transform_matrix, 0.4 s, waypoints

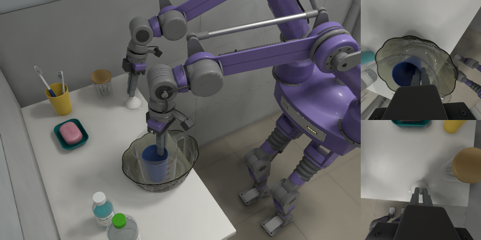R 579 -323 58, 26 0 -96, 0 -100 0, 9. L 610 -13 96, 7 4 -100, -86 -51 -8, 3. Camera 831 492 827, -33 -59 -74, -87 49 0
right matrix: 0.964 0.001 0.265 0.579 0.001 -1.000 0.002 -0.323 0.265 -0.002 -0.964 0.058; gripper: 0.009
left matrix: 0.509 -0.858 0.072 0.610 -0.861 -0.507 0.043 -0.013 0.000 -0.084 -0.996 0.096; gripper: 0.003

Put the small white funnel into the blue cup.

right matrix: 0.964 0.001 0.264 0.579 0.001 -1.000 0.002 -0.323 0.264 -0.002 -0.964 0.058; gripper: 0.000
left matrix: 0.508 -0.858 0.073 0.610 -0.861 -0.507 0.043 -0.013 0.000 -0.084 -0.996 0.092; gripper: 0.014
